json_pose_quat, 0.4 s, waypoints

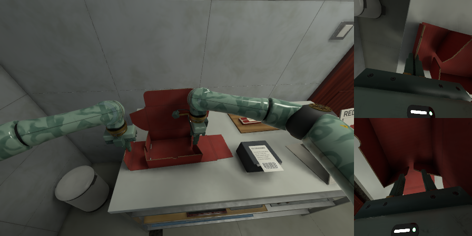R 525 -111 884, 1 1 -100, 100 6 1, 44. L 503 189 861, 0 -2 -100, 6 -100 2, 2. Base. Head -4 41. Camera 174 -5 1316, 75 -6 -66, -8 -100 0
{"right": {"position": [0.525, -0.111, 0.884], "rotation": [0.002, 0.686, 0.727, 0.006], "gripper": 0.044}, "left": {"position": [0.503, 0.189, 0.861], "rotation": [0.009, 1.000, 0.030, 0.001], "gripper": 0.002}, "base": [0.000, 0.000, 0.000], "head": [-0.077, 0.719]}

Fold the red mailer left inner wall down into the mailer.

{"right": {"position": [0.524, -0.114, 0.868], "rotation": [-0.005, 0.686, 0.728, -0.005], "gripper": 0.045}, "left": {"position": [0.506, 0.169, 0.899], "rotation": [-0.049, 0.998, 0.031, -0.003], "gripper": 0.000}}
